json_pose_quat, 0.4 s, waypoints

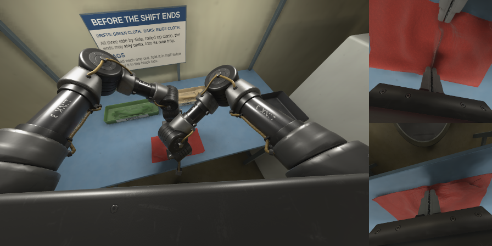R 340 16 20, 24 5 -97, -18 98 1, 2. L 457 36 19, -7 -1 -100, -17 98 0, 2. Base. Head -3 57. Camera 120 -3 670, 54 -3 -84, -5 -100 0
{"right": {"position": [0.340, 0.016, 0.020], "rotation": [0.123, -0.087, 0.988, 0.014], "gripper": 0.002}, "left": {"position": [0.457, 0.036, 0.019], "rotation": [0.035, 0.087, -0.996, 0.003], "gripper": 0.002}, "base": [0.000, 0.000, 0.000], "head": [-0.051, 1.001]}

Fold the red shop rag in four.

{"right": {"position": [0.339, 0.015, 0.032], "rotation": [0.122, -0.087, 0.989, 0.013], "gripper": 0.000}, "left": {"position": [0.457, 0.036, 0.030], "rotation": [0.034, 0.087, -0.996, 0.003], "gripper": 0.000}}
